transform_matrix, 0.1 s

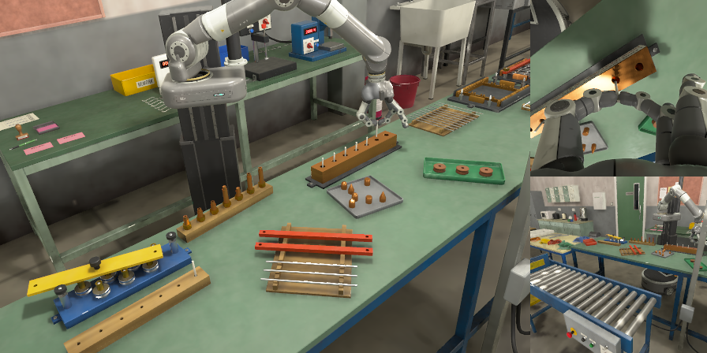R 109 665 119, 0 6 -100, -1 100 6, 0, tips 0 -14 157, 30 108 170, 0 9 160, -30 95 176. Base. Camera 1590 191 801, -87 2 -50, 7 99 -9
matrix: -1.000 -0.011 -0.002 0.109 -0.011 0.998 0.063 0.665 0.002 0.063 -0.998 0.119; gripper: 0.000; thumb: 0.000 -0.014 0.157; index: 0.030 0.108 0.170; middle: 0.000 0.009 0.160; ring: -0.030 0.095 0.176
base: 0.000 0.000 0.000

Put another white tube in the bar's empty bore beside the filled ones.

matrix: -1.000 -0.010 -0.006 0.109 -0.011 0.997 0.077 0.665 0.005 0.077 -0.997 0.102; thumb: 0.000 -0.009 0.155; index: 0.030 0.109 0.170; middle: 0.000 0.002 0.155; ring: -0.030 0.096 0.176
